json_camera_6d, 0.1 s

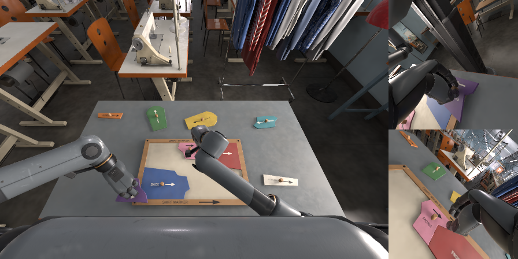R 14 58 680, -3 50 87, -28 -84 47, 17, tips 17 30 123, 25 64 125, 6 64 124, -13 41 63. L -247 230 553, 2 59 81, -76 -52 39, 4, tips 17 -36 123, 24 -56 124, 6 -56 124, -14 -42 57. Base. Head 0 56. Camera 662, 0 -56 -83
{"right": {"position": [0.014, 0.058, 0.680], "rotation": [-0.960, 0.224, -0.166, -0.277, -0.836, 0.473], "gripper": 0.017, "thumb": [0.017, 0.030, 0.123], "index": [0.025, 0.064, 0.125], "middle": [0.006, 0.064, 0.124], "ring": [-0.013, 0.041, 0.063]}, "left": {"position": [-0.247, 0.230, 0.553], "rotation": [-0.649, 0.626, -0.433, -0.761, -0.515, 0.395], "gripper": 0.004, "thumb": [0.017, -0.036, 0.123], "index": [0.024, -0.056, 0.124], "middle": [0.006, -0.056, 0.124], "ring": [-0.014, -0.042, 0.057]}, "base": [0.000, 0.000, 0.000], "head": [-0.001, 0.977]}

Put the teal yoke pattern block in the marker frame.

{"right": {"position": [0.068, 0.038, 0.693], "rotation": [-0.990, 0.115, -0.084, -0.141, -0.855, 0.499], "gripper": 0.018, "thumb": [0.017, 0.029, 0.124], "index": [0.025, 0.064, 0.125], "middle": [0.006, 0.065, 0.125], "ring": [-0.013, 0.041, 0.066]}, "left": {"position": [-0.179, 0.226, 0.556], "rotation": [-0.647, 0.630, -0.429, -0.762, -0.513, 0.395], "gripper": 0.000, "thumb": [0.019, -0.052, 0.117], "index": [0.023, -0.047, 0.120], "middle": [0.006, -0.049, 0.120], "ring": [-0.013, -0.043, 0.056]}, "base": [0.000, 0.000, 0.000], "head": [-0.002, 0.977]}
